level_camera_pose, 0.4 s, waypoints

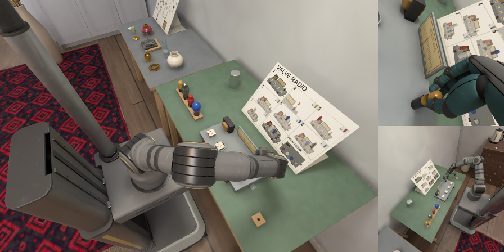R 251 742 352, 0 100 0, 30 0 95, 7, tips 12 28 104, 21 47 105, 5 48 104. Base. Camera 835, -4 81 59, 100 5 0
R563686338500600500530500595007t500500500i500500500m500500500 B500500500

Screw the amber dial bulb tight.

R563686338500600500595500530000t502514495i498493497m500495498
